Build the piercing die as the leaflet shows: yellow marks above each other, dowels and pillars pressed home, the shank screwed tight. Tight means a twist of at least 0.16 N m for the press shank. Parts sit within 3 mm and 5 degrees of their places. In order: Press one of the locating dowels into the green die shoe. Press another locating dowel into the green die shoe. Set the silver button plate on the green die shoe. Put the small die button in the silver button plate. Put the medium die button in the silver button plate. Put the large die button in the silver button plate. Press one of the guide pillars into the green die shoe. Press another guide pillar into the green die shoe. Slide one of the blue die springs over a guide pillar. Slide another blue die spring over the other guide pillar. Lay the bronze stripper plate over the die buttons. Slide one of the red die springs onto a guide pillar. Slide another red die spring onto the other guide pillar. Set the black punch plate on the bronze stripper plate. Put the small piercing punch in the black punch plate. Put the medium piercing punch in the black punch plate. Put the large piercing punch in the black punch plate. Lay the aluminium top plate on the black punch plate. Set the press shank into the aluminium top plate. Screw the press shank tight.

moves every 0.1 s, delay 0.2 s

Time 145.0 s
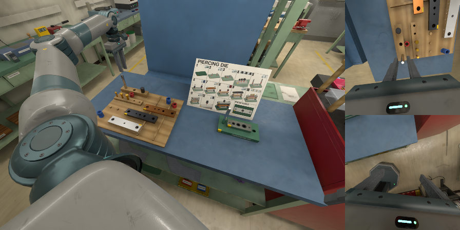C549 R617608252500600500574500433128e652577183 L419615446501600499466500406031e402553363 E542548

L491516503
L496510501
hold
hold
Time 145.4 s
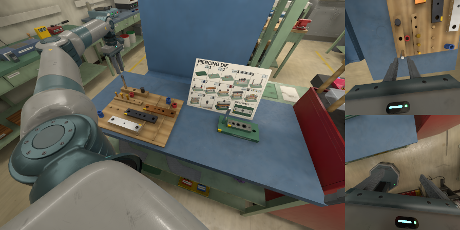C549 R617608252500600500574500433128e652577183 L415621448500600500466500406031e403554363 E542548

hold
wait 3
L502498497
hold
hold
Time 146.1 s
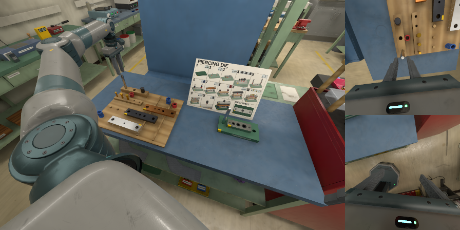C549 R617608252500600500574500433128e652577183 L415622448500600500466500406031e403554363 E542548

hold
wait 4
L500504498
L499510498
L499520498
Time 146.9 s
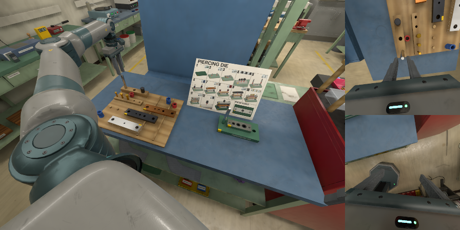C549 R617608252500600500574500433128e652577183 L416622448500600500466500406031e403555363 E542548

L500527498
L500532498
L500532499
L500527499
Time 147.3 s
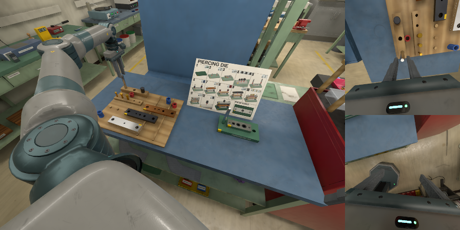C549 R617608252500600500574500433128e652577183 L415629448500600500466500406031e403557363 E542548

L500519499
L500510498
L501504498
hold
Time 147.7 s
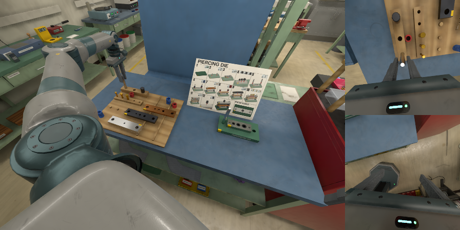C549 R617608252500600500574500433128e652577183 L415637448500600500466500406031e404559364 E542548

hold
hold
L500498499500500500469
hold
hold
